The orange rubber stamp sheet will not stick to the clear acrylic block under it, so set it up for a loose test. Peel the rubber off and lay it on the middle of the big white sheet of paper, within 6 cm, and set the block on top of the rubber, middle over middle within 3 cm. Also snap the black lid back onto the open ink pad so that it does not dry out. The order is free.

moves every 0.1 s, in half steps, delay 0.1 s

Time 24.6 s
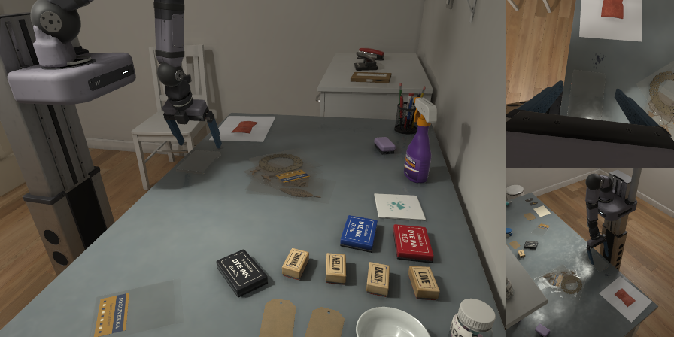C527 R446616528512592536595500468127e441473503

R496506495
hold
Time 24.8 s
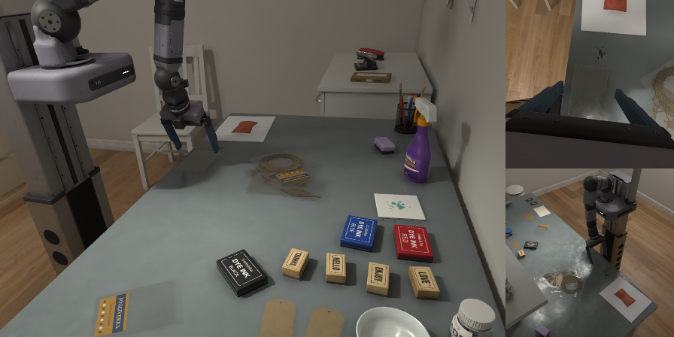C527 R444617526512593536595500468127e443475502

hold
R500516500
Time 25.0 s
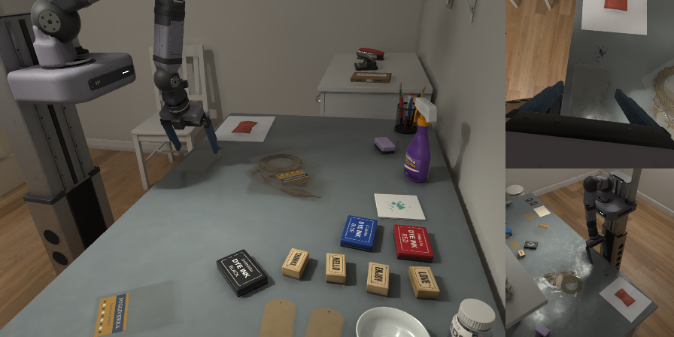C527 R444618526512593536595500468127e443475501

R500532500500498500500
R500538500
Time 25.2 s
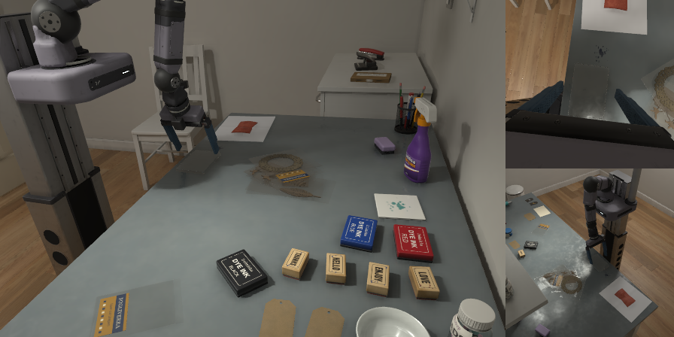C527 R444619526512593536595500468127e444477502

R502534499500498500500
R502526499500498500500
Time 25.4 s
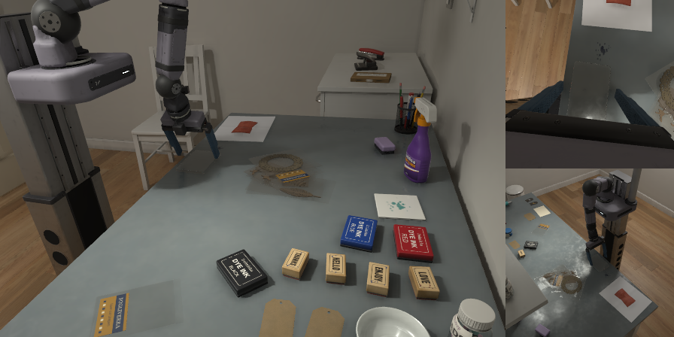C527 R444623526512593536595500469127e446481502

R500518500500498500500
R500510500
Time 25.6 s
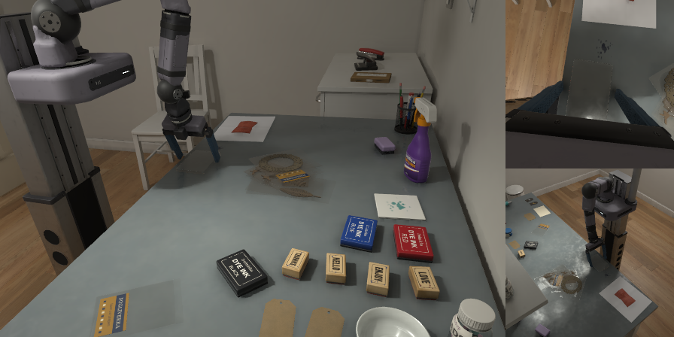C527 R444626526511593536595500469127e447484502

hold
hold
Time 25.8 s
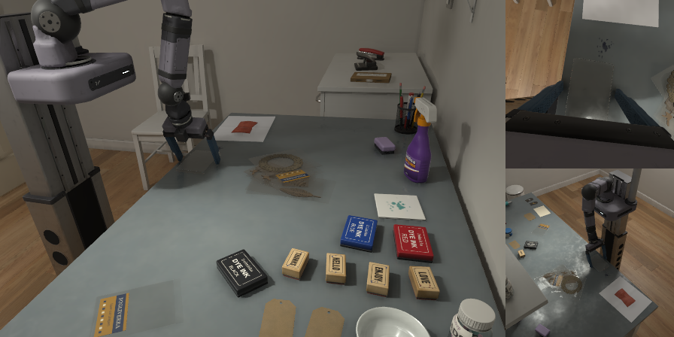C527 R444628526511593536595500470127e447486502

R500500500500500500460
hold
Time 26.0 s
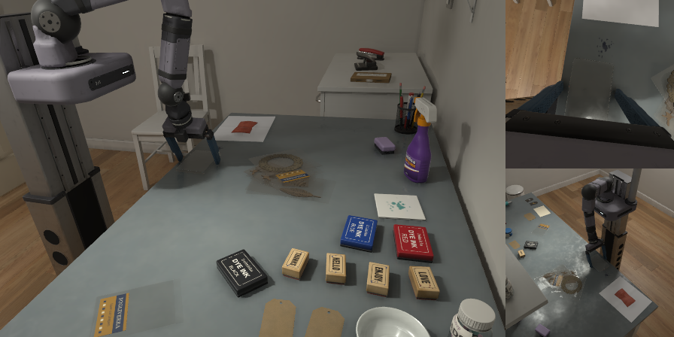C527 R444628526511593536595500470127e447486502

hold
hold
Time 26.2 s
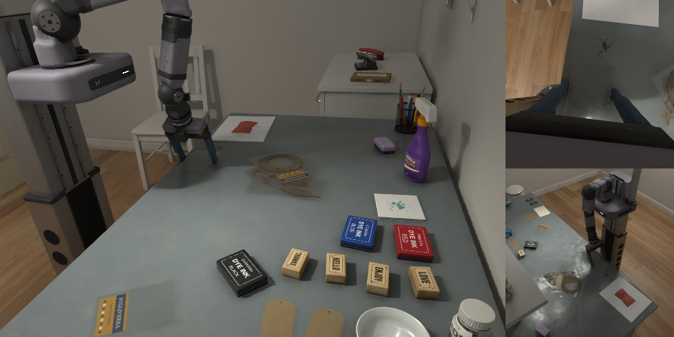C527 R444628526511593536595500470102e447486502

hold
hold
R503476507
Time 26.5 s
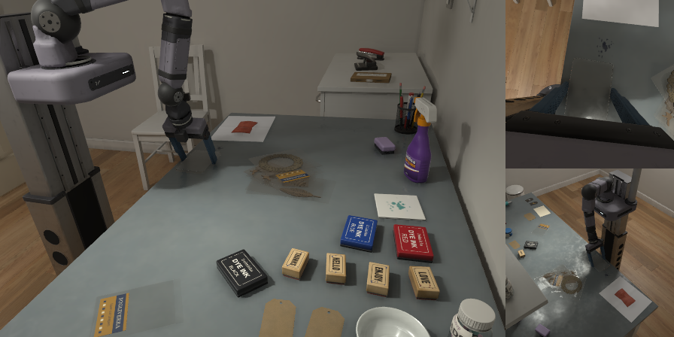C527 R444628526511593536595500470102e447486502

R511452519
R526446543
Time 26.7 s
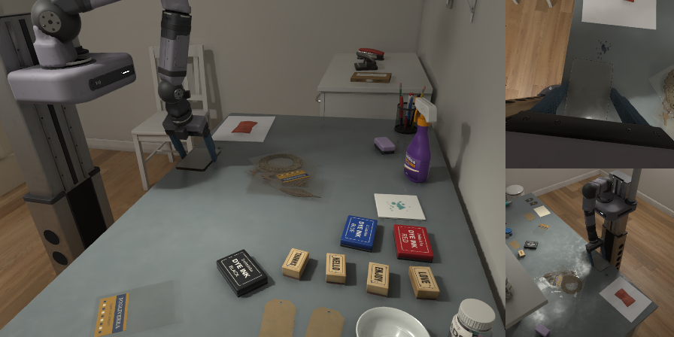C527 R445624527511593536595500470103e446484502

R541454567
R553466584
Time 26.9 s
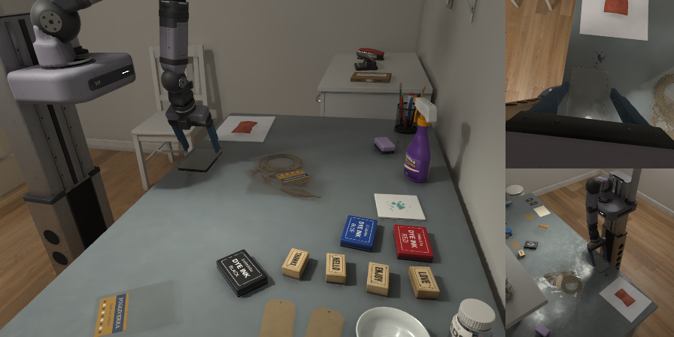C527 R448618532511593536595500470103e443477506

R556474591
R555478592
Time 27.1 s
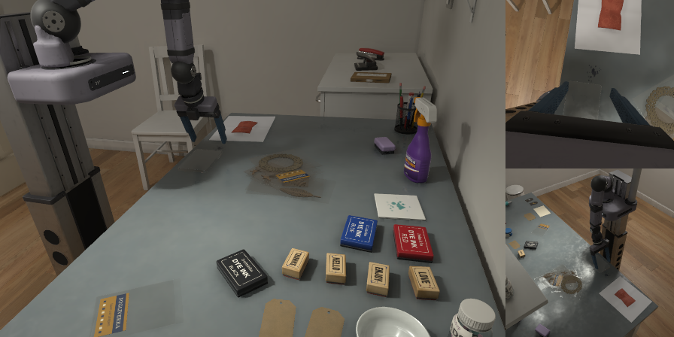C527 R454615542511593536595500470103e439473512

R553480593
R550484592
